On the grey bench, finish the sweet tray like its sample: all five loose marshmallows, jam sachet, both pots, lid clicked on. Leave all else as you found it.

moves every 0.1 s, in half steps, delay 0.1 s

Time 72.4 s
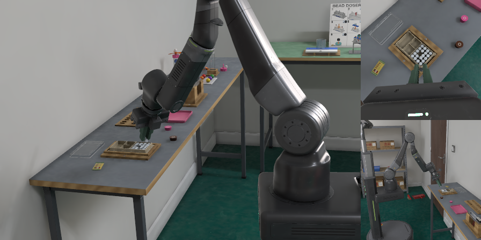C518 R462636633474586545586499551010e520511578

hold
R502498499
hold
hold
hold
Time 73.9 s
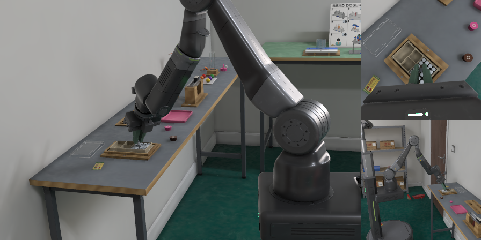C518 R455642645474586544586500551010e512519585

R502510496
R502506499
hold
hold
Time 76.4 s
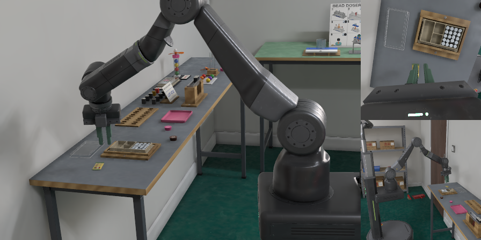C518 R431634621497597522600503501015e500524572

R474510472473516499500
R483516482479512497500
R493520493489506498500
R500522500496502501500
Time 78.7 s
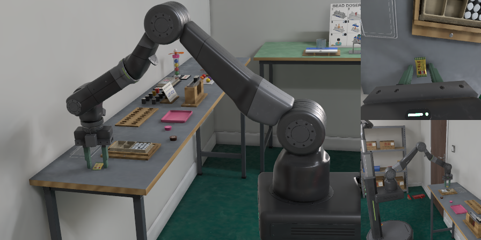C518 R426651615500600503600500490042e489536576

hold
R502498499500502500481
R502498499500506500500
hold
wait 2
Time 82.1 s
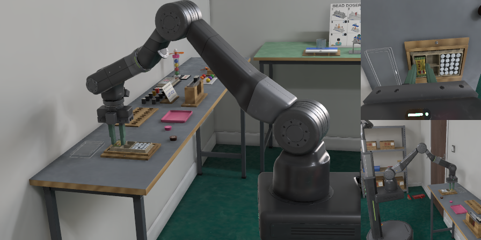C518 R439645649501600503596500473023e496537594

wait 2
R501498497501500502517
hold
R503498498500500500500
hold
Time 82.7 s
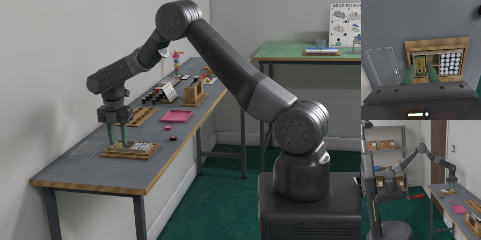C518 R439645649501600504596500473040e497537594

R502498499
hold
R501492497
R501480497
R507470503503498501500
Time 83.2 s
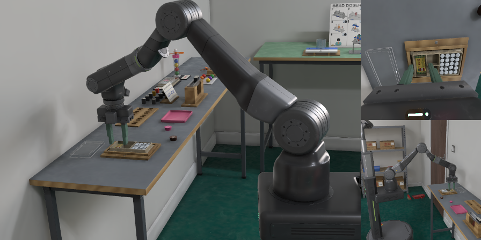C518 R439644649501600503596500473040e497537594

R515466512506496501500
R532466527513492501500
R550470546521486503500
R565478558526482502500
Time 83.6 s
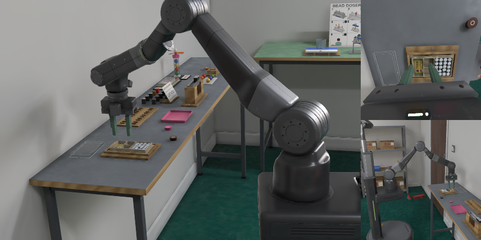C518 R444638653500599511597503478040e501532593

R568482563526480499500
R569484564525480498500
R569486564523480499500
R571492563523480499500
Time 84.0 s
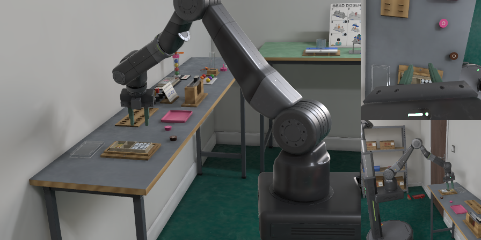C518 R459634668497596528600505493040e509525594

R569494564522478497500
R568498563519478497500
R567500561519480497500
R558506555517482496500
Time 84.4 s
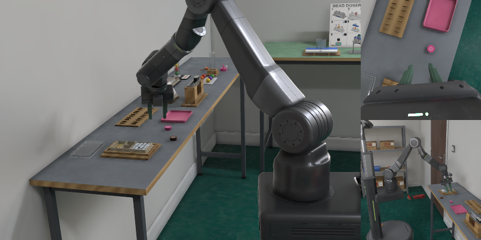C518 R473634682493590542599503510040e517522599

R542514544512486497500
R524518532509490499500
R509518518
R503514508
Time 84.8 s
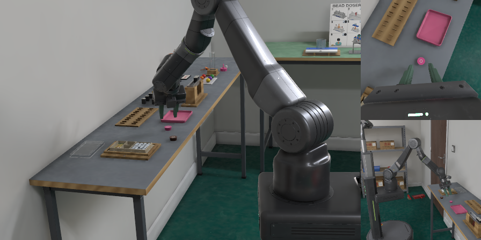C518 R481637691490587548598500520040e521523604

R499506503
R500500500500500500500
hold
hold
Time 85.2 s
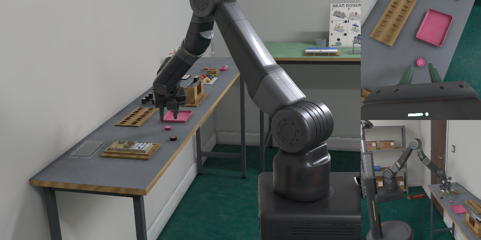C518 R481639692490587548598500520040e521525606

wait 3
R499512506
R497528514
R496534519
R498530518
R499524513
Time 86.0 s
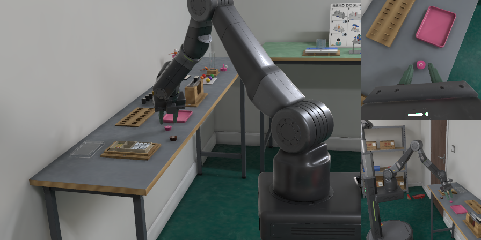C518 R480644695490587548598500520040e518529609

R499516510
R501508504
hold
hold
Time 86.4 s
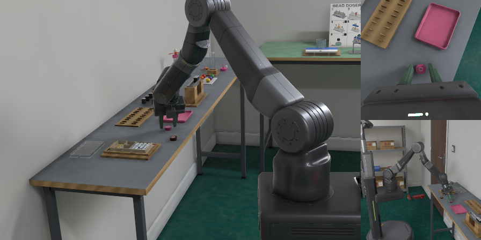C518 R480648698490587548598500520040e517532612

hold
R501498497
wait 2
R501498497500500500497
hold
R502498499
hold
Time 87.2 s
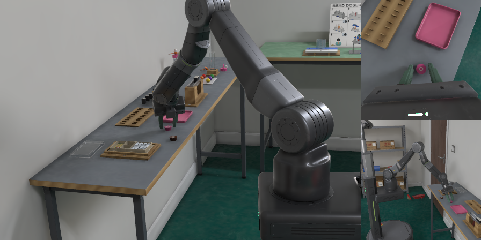C518 R480648697490587548598500520037e517532612

R503498498500500500497
hold
R501498497500500500497
hold
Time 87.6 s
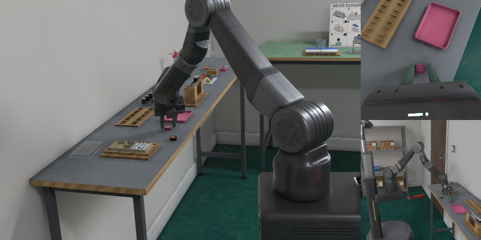C518 R480648697490587548598500520031e517532612

R502498499500500500497
hold
R502498499501500502497
hold
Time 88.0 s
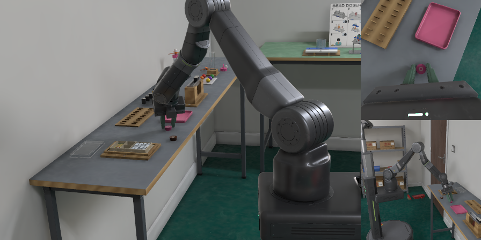C518 R480648697490587548598500520027e517533612

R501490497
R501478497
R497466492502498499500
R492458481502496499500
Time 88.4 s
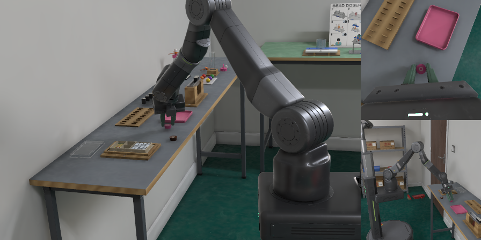C518 R479644697489587549598500521027e518530611

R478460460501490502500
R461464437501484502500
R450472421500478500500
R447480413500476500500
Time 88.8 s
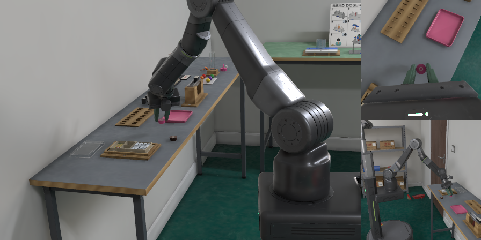C518 R473638687485586548595500530027e518525604

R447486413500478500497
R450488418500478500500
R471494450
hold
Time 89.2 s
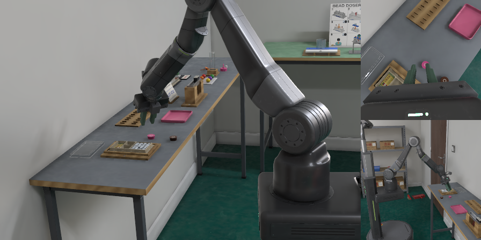C518 R462635669477586545589500545022e517520594

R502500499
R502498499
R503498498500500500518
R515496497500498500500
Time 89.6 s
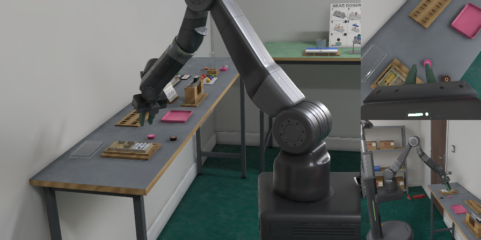C518 R461635669477586545589500545022e516520593

R527494497
R529500500499496498500
R524514503
R513518508497498499500
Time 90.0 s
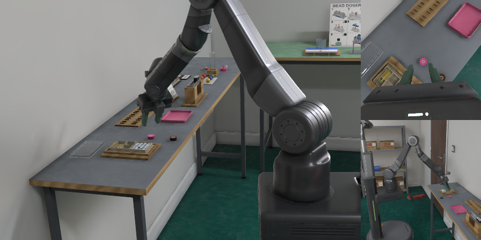C518 R466635669477587544588500547040e519518593

R503516508
R499508503
hold
hold
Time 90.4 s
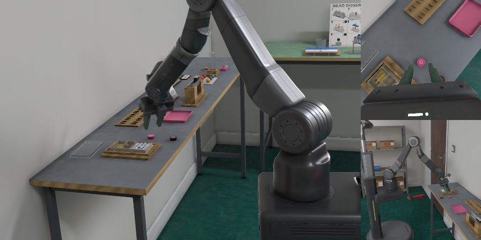C518 R467639671477587542588500548040e518520595

hold
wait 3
R497514507
R493528514
R492534517
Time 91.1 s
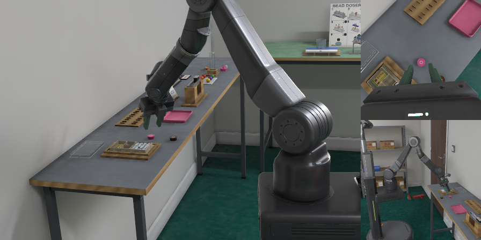C518 R466640671477587543588500548040e517521596

R493532514
R495526511
R497516509
R499508506
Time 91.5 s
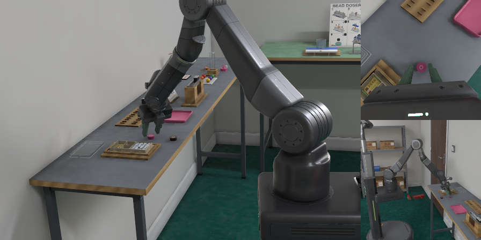C518 R465647675477588542588500548040e513527601

hold
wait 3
R501498497500500500497
R501498497500500500496
hold
